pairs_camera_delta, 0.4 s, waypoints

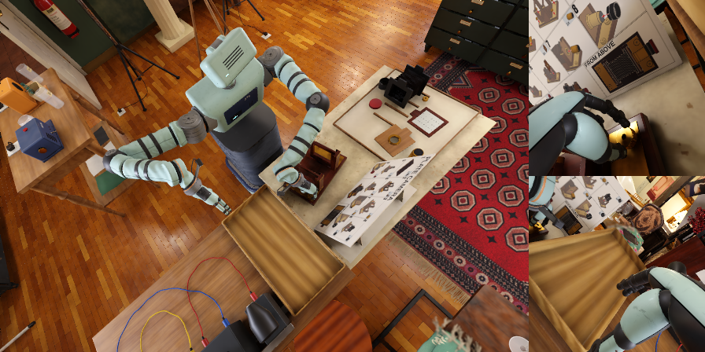R -166 100 868, 20 40 89, 75 52 -40, 81, tips 13 -10 103, 18 89 104, 3 90 105. L 197 83 1028, 20 40 90, -93 -21 30, 3, tips 2 -30 104, 24 -54 105, 6 -37 59. Base. Camera 1037, -20 -40 -89

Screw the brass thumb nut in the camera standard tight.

R: position x=+0 y=+0 z=+0 rotation rx=-0.1 ry=+0.0 rz=+0.0 | L: position x=+0 y=+0 z=+1 grip=+4 thumb thumb_x=-4 thumb_y=+4 thumb_z=+0 index index_x=+3 index_y=-3 index_z=+0 middle middle_x=+0 middle_y=+0 middle_z=-1 | base forward=+0 left=+0 turn_left=+0.0
